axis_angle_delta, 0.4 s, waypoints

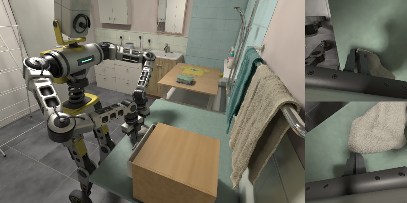R 431 -70 868, 13 6 -99, 29 95 9, 3. L 382 104 835, 8 -2 -100, 96 -26 8, 8. Base. Camera 735 -628 1466, -31 81 -50, 92 38 4

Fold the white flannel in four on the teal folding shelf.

right position: 0.0 0.0 0.0; rotation: -0.88 0.42 -0.23 0.1; gripper: 0.2
left position: 0.6 -0.1 -0.2; rotation: 0.44 0.73 0.52 0.1; gripper: 0.3
